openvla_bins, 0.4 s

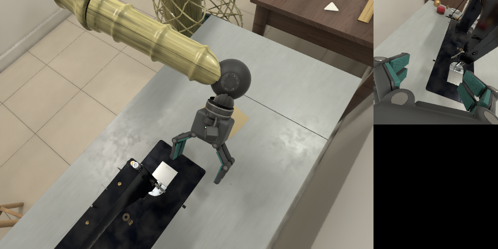R 25 107 596, -30 88 36, -85 -42 33, 112. Camera 1450, -11 -43 -90

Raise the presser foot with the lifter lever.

123 141 127 138 136 142 255
